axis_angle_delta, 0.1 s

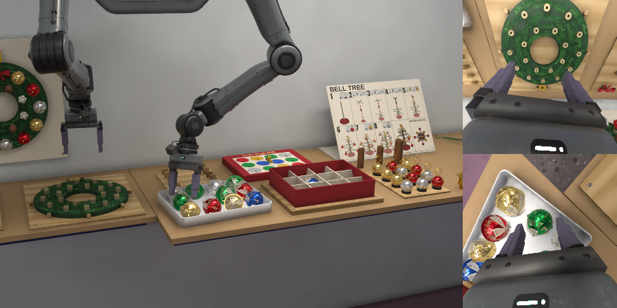R -10 -76 61, -26 15 -95, 50 87 0, 62. L 119 220 179, 0 0 -100, 0 100 0, 94. Base. Camera -1883 118 818, 93 -17 -32, -18 -98 0

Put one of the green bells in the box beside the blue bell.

right position: -0.4 0.2 -1.2; rotation: 0.81 0.51 0.30 0.1
left position: 0.0 0.0 0.0
base: 0.0 0.0 0.0
